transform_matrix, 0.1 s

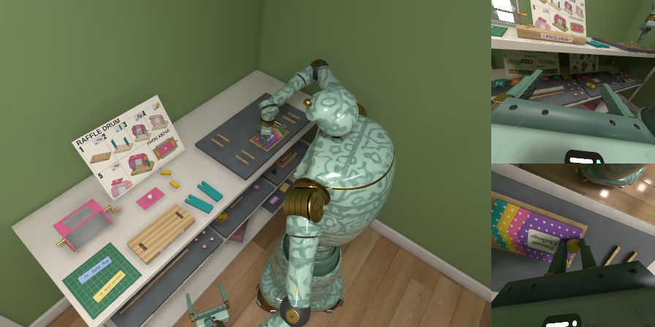R 415 -230 64, 0 0 -100, -38 93 0, 24. L 282 506 -25, 77 -64 -7, -64 -77 -4, 110. Base. Camera 10 786 1132, 29 -59 -75, -87 -49 4
right matrix: -0.926 -0.377 0.002 0.415 -0.377 0.926 0.002 -0.230 -0.002 0.001 -1.000 0.064; gripper: 0.024
left matrix: 0.030 -0.640 0.768 0.282 -0.074 -0.768 -0.637 0.506 0.997 -0.037 -0.070 -0.025; gripper: 0.110
base: 0.000 0.000 0.000

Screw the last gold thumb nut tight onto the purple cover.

right matrix: -0.926 -0.377 -0.007 0.409 -0.377 0.926 0.002 -0.232 0.005 0.005 -1.000 0.063; gripper: 0.018
left matrix: 0.030 -0.640 0.768 0.282 -0.074 -0.767 -0.637 0.505 0.997 -0.038 -0.070 -0.025
